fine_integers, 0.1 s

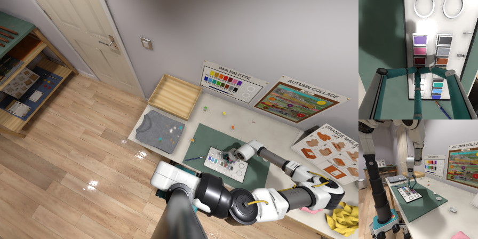R 311 -238 838, 1 14 -99, -86 50 6, 1, tips 0 -9 197, 5 5 197, -5 1 198. Base. Camera 22 12 2038, 33 15 -93, 40 -92 0
31062,-23801,83815,-15196,26577,1748,145,0,-945,19742,491,473,19742,-490,146,19798,0,0,0

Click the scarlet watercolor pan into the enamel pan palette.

31242,-23556,84798,-15222,26609,1876,39,0,-1045,19842,591,273,19742,-490,245,19797,10,1,2
